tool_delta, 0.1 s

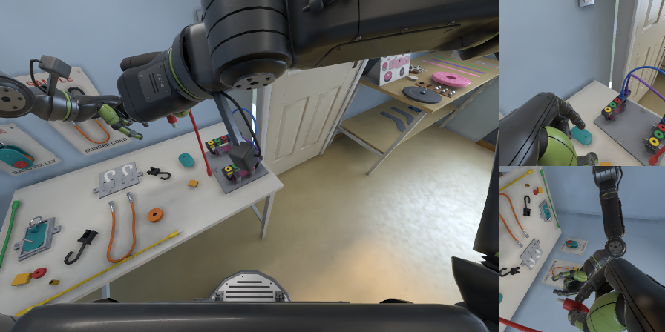R -148 169 270, -27 61 74, -94 0 -34, 3, tips 17 33 124, 16 58 126, 7 45 63, -10 43 55, -22 41 50. L -300 288 374, 50 86 5, 9 1 -100, 22, tips 15 -21 124, 15 -73 125, 6 -43 74, -10 -40 66, -22 -39 60. Base. Head 0 50. Camera 1390, 0 77 64, 100 0 0

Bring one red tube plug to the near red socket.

R511503507495500496497t500513496i502488495m500500501r500500500l500500500 L479509532500496501499t500500500i500501500m500500500r500500500l501500499 B500500500
